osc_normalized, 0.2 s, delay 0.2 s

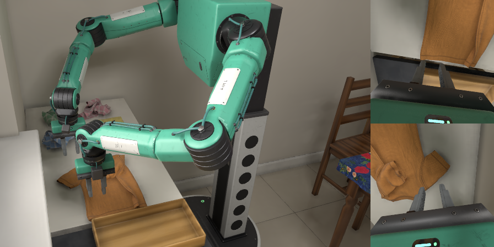R 605 16 892, 0 0 -100, 100 1 0, 33. L 556 248 879, -1 1 -100, -100 0 1, 31. Base. Camera 681 1152 1633, -36 -79 -49, -92 38 7

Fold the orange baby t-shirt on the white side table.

[0.033, 0.031, -0.086, -0.007, 0.002, 0.000, 0.40, 0.051, 0.007, -0.061, 0.000, 0.000, 0.000, 0.52, 0.000, 0.000, 0.000]
